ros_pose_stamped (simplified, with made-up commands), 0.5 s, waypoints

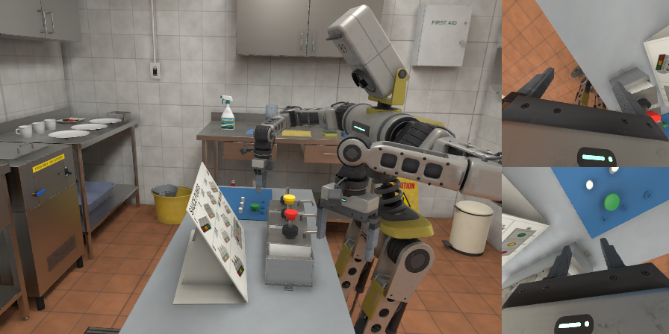R 371 -238 142, 0 1 -100, -49 -87 -1, 54. L 310 380 233, 1 0 -100, 55 -84 0, 110. Base. Camera 629 1033 607, -16 -94 -29, -99 16 2
right_pose: {position: {x: 0.3706, y: -0.2376, z: 0.1416}, orientation: {x: -0.968, y: 0.251, z: 0.000, w: 0.003}}
right_gripper: {position: 0.0543}
left_pose: {position: {x: 0.3095, y: 0.3799, z: 0.2331}, orientation: {x: 0.958, y: 0.286, z: 0.003, w: 0.002}}
left_gripper: {position: 0.1100}
base: {forward: 0.0000, left: 0.0000, turn_left: 0.000}

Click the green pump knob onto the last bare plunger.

right_pose: {position: {x: 0.3763, y: -0.3298, z: 0.0965}, orientation: {x: -0.968, y: 0.251, z: -0.001, w: 0.001}}
left_pose: {position: {x: 0.3095, y: 0.3798, z: 0.2330}, orientation: {x: 0.958, y: 0.286, z: 0.003, w: 0.001}}
